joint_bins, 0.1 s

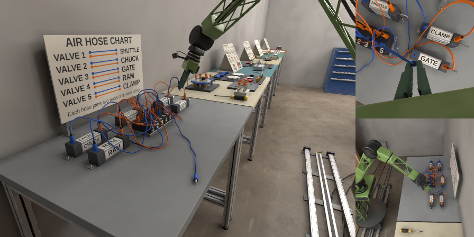R joints 18 33 95 28 41 -72, 903 -200 126, 33 22 -92, 56 -83 0, 11. Torso joints 541. Base. Camera 472 703 371, 41 -83 -37, -90 -44 1

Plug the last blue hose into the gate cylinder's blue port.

128 130 132 145 119 116 1 128 128 128 128
